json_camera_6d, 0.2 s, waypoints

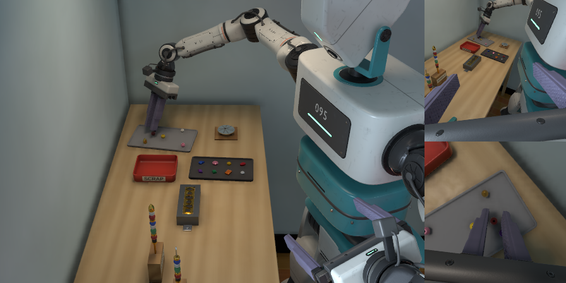R -209 -57 1734, -28 91 32, -64 -42 64, 22. L 196 142 867, -26 -24 93, 89 -44 14, 128. Base. Camera 1780, -1 -83 -55
{"right": {"position": [-0.209, -0.057, 1.734], "rotation": [-0.716, 0.025, -0.697, -0.640, -0.422, 0.642], "gripper": 0.022}, "left": {"position": [0.196, 0.142, 0.867], "rotation": [-0.379, -0.866, -0.327, 0.887, -0.441, 0.139], "gripper": 0.128}, "base": [0.000, 0.000, 0.000]}

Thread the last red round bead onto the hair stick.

{"right": {"position": [-0.209, -0.045, 1.742], "rotation": [-0.717, 0.026, -0.697, -0.640, -0.422, 0.642], "gripper": 0.022}, "left": {"position": [0.196, 0.143, 0.867], "rotation": [-0.379, -0.866, -0.326, 0.887, -0.441, 0.139], "gripper": 0.128}, "base": [0.000, 0.000, 0.000]}
